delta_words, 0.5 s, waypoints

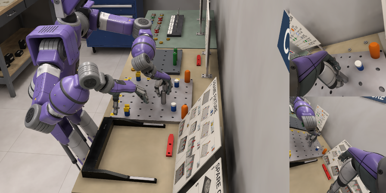R -94 680 977, 15 99 7, 88 -17 44, 96, tips 15 -12 123, 21 106 124, 4 106 125, -13 107 122. L 45 861 1325, 0 100 -1, -86 0 -50, 31, tips 15 -24 125, 23 -69 125, 6 -69 125, -10 -40 66. Base. Camera 924, -3 55 83, 100 6 0

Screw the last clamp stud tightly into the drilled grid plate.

R down 1 tipaway 0t500500500i500500500m500500500r500500500 L left 1 tipaway 1 ccw 32 open 1t500500500i501500500m500500500r500500499 B499500500
